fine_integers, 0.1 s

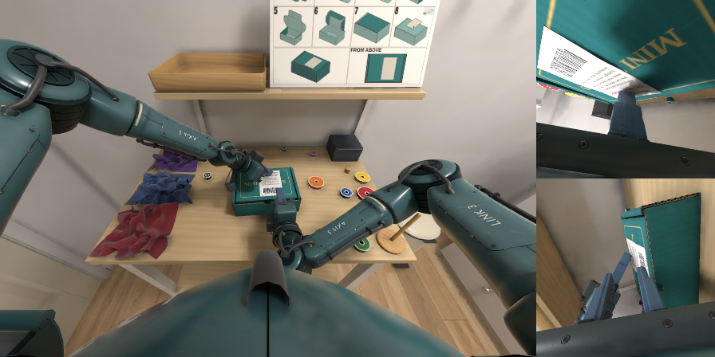R 436 -33 115, 97 7 -21, -21 -2 -98, 31. L 567 -2 91, 41 -59 -70, 83 56 1, 0. Base. Head 0 46. Camera 110 0 528, 70 0 -72, 0 -100 0
43560,-3291,11514,-14073,12993,-10550,3072,56732,-152,9068,11305,21100,-4596,0,0,0,0,-6,7994

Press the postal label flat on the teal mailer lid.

43235,-8535,13372,-14052,12969,-10587,5000,56585,-157,10173,11327,21145,-4572,0,7,1,1,-15,7987
